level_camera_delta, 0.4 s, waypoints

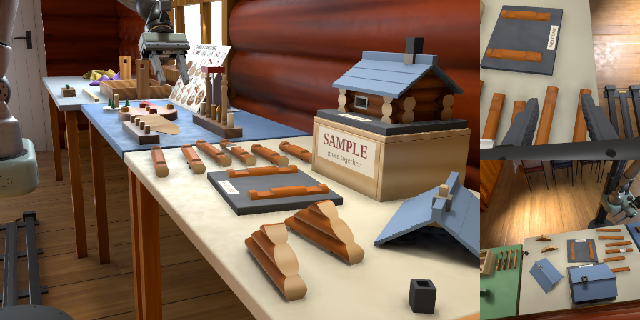R -154 106 1161, 30 76 -58, -88 -1 -47, 48. Base. Camera 317, 0 25 97, 100 -1 0

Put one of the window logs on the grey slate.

R610553576482517491500 B500500500
